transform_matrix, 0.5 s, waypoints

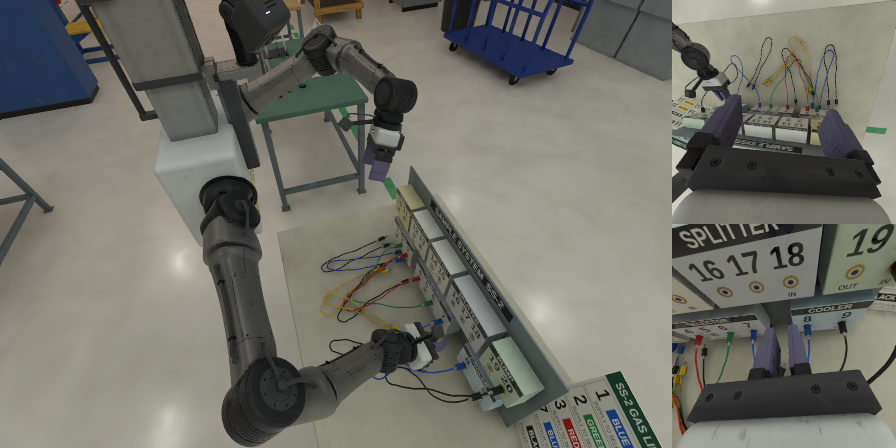R 459 -511 208, 88 5 -47, 6 -100 0, 14. L 401 -165 524, -34 -21 -92, 17 94 -28, 94. Base. Camera 175 -768 1033, 13 66 -74, 96 -26 -6
right matrix: 0.469 0.061 0.881 0.459 0.030 -0.998 0.052 -0.511 0.883 0.002 -0.470 0.208; gripper: 0.014
left matrix: -0.924 0.171 -0.341 0.401 0.253 0.944 -0.212 -0.165 0.286 -0.282 -0.916 0.524; gripper: 0.094
base: 0.000 0.000 0.000

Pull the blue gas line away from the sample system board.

right matrix: 0.468 0.148 0.871 0.392 0.070 -0.989 0.130 -0.325 0.881 0.001 -0.473 0.149; gripper: 0.013
